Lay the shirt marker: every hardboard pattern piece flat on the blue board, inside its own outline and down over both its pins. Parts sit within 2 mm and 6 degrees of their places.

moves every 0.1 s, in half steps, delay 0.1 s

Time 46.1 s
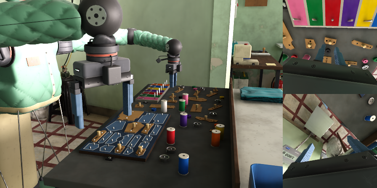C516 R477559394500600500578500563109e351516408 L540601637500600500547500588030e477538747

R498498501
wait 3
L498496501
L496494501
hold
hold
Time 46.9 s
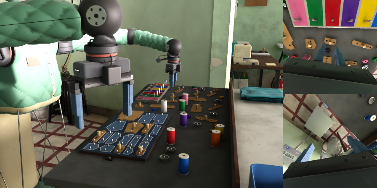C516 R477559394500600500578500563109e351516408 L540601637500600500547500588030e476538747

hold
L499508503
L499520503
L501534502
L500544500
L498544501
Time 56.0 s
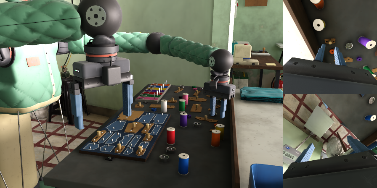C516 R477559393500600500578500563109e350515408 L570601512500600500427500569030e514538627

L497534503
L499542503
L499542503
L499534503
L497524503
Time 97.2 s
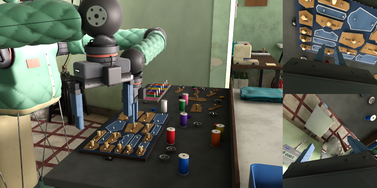C516 R477559393500600500578500563109e351516409 L491597495500600500525500597030e512531620

L597498596
L595496595502504499500
L595496595
L596496592500504500500e503506573
L596498592e501504571
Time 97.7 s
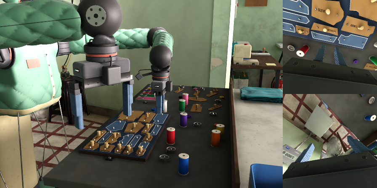C516 R477559393500600500578500563109e351516409 L519597522500600500529500596030e516532651

L596498592499502498500e499508566
L597498596499502498500e497512562
L595498595500504500500e496512556
L597496596e494510552
L594496593502504499500e494508544
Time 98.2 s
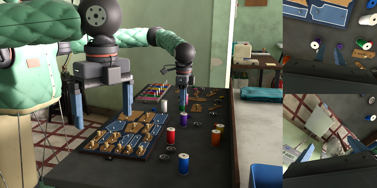C516 R477559393500600500578500563109e350516408 L545597546500600500531501595030e514533672

L597496594e494508538
L597498596499504498500e494514538
L594498593e495510529
L594496591500502500500
L585500585500502500500
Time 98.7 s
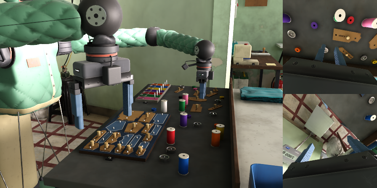C516 R477559393500600500578500563109e350516408 L571597571500600500534500594030e512534685

L572506571500502500500
L554514554501502497500
L532514534501502497500
L514510516e506506481
L504506507
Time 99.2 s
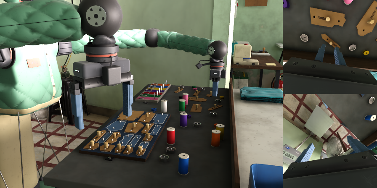C516 R477559393500600500578500563109e350516408 L586600585500600500536500593030e511536688

hold
L499496503
hold
L499498503
L499508503
L499518503
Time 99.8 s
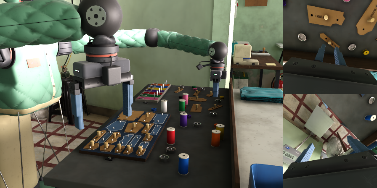C516 R477559393500600500578500563109e350516408 L587601585500600500536500593030e511536688

L498532501
L498542501
L497544503
L499536503
L499522503
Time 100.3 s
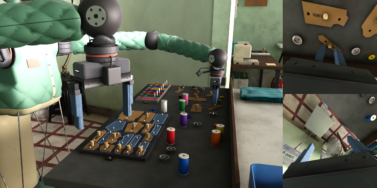C516 R477559393500600500578500563109e350516408 L586610585500600500536500593030e511540688

L499512503500500500470
hold
L498498501
hold
hold
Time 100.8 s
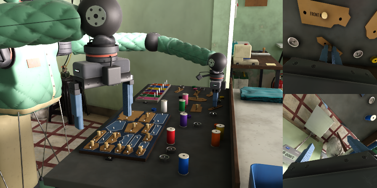C516 R477559393500600500578500563109e350516408 L586614585500600500536500593012e511542687

hold
L499496503
Re524502503 L499484503e505496484
L499468503e505488484
L496444501500502500500e505484484
L492430496500504500500e503480484
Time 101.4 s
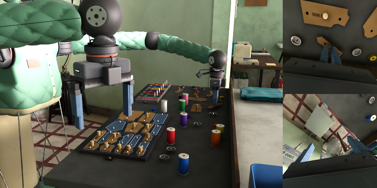C516 R477559393500600500578500563109e350516408 L586608585500600500536500593011e511539688

L480424484500514500500e507476477
L464432468500526500500e508480472
L444450445500542500500e508484466
L425476428501556502500e510496454
L414488413501566502500e512504448
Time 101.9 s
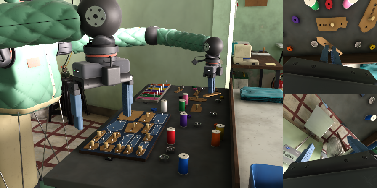C516 R476560393500600500578500563109e350517408 L575594574500600501562499578011e512532684

L408492406498572501500e514506441
L404498408498572501500e514506434
L405498409500570500500e513506430
L405496405500572500500e513508420
L406498407501572502500e511508418
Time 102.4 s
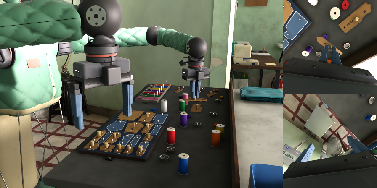C516 R477559393500600500578500563109e350516408 L550593548501600500597499524011e515532670

L403498406501574502500e509508413
L405496405498572501500e507508407
L408496406498570501500e505512406
L406498407498572501500e501510403
L403498406500574500500
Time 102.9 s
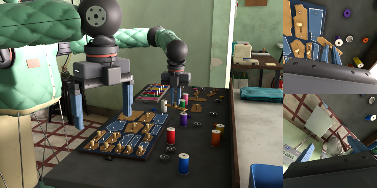C516 R477559393500600500578500563109e350516408 L525593522500600500591500458011e516532649

L404498408500572500500
L403498404498574501500e489510392
L406502407498572501500
L410512412500568500500
L417526420500562500500
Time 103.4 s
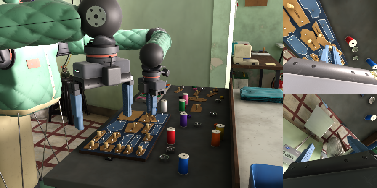C516 R477559393500600500578500563109e351517409 L503594499500600500551500414011e514532628

L437536437498548501500e480532416
L454538456498534501500e484530440
L476530478498518501500e489526461
L487524494497510499500e494524477
Le495514485
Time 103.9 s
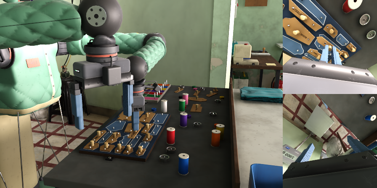C516 R477559393500600500578500563109e351516409 L490603486500600500520500402011e510538612

L499500503500500500500
hold
hold
L499502503
L499510504
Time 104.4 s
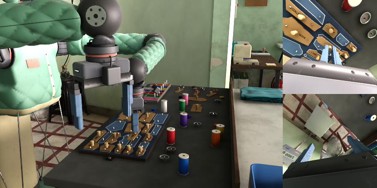C516 R476559393500600500578500563109e351516409 L490604486500600500519500402011e510539611

L499516504
L501518502
L501518502
L499514503
L499510503
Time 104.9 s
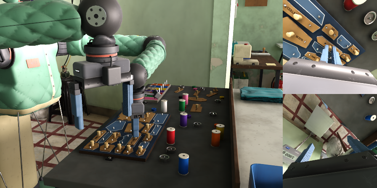C516 R477559393500600500578500563109e351516409 L490609486500600500519500402011e510541611

L499504503500500500510
hold
hold
hold
hold
L499484503
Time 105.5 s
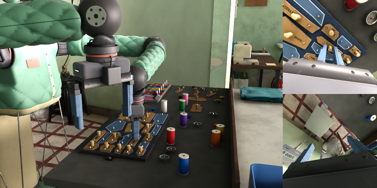C516 R477559393500600500578500563109e351516409 L490611486500600500519500402021e510542611

L500470506500498500509
L508452516499496498500
Re520506502 L516442530499494498500e506474519
L531446555500490500500e513476544
Re518504503 L543456578501486502500e518484568
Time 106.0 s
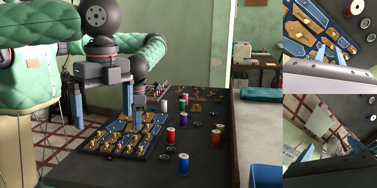C516 R477559393500600500578500563109e351516409 L493601491501600500522500403030e511538615

L556476599500480500500e518496585
L562492610500478500500e516506600
L566492611500478500500e513504601
L565498613500478500500e508510601
L566498615500478500500e504510600
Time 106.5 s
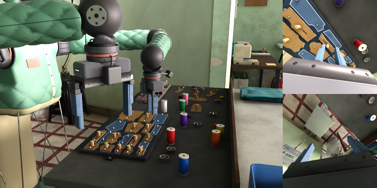C516 R477559393500600500578500563109e351516409 L508597517500600500540500408030e516534641

L563498614500478500500e499506597
L563498614501476502500e494504597
L565498613501476502500
L568494615500478500500
L566498615502478499500e483504590
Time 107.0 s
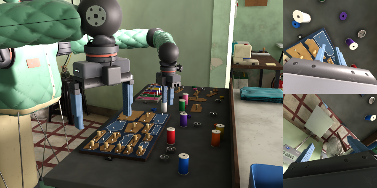C516 R477559393500600500578500563109e351516408 L526597547500600500558500419030e515535670

L564498611502478499500
L565496613500478500500
L565498613500478500500e476508580
L566498615500476500500e475506571
L564496611500478500500e476504561
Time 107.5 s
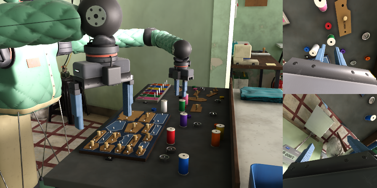C516 R477559393500600500578500563109e350516408 L545597580500600500575500434030e507535701

L564498611502478499500e474508561
L564496611502478499500e475504552
L565498613500478500500e473504553
L563502612500478500500e474510549
L557498601500480500500e480508536
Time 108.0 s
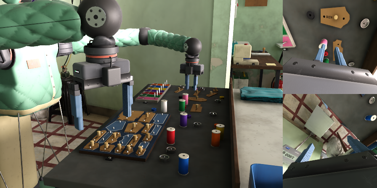C516 R476560393500600500578500563109e351517408 L561597606500600500586500449030e500536716

L547506584502484499500e487510523
L535514560501488497500e492510513
L520516535499492498500
L510510518500496500500
hold
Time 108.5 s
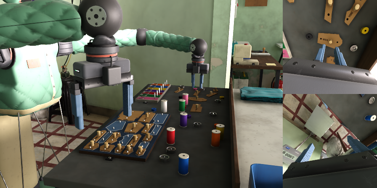C516 R477559393500600500578500563109e351517408 L571600623500600500591500459030e495537724

hold
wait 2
L498498501
L497498499
hold
hold
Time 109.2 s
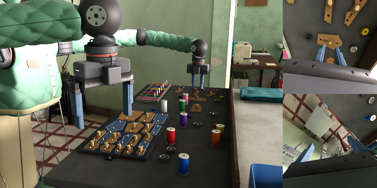C516 R477559393500600500578500563109e351517409 L571601623500600500591500459030e495538724

hold
L499508503
L499520503
L499534503
L498542501
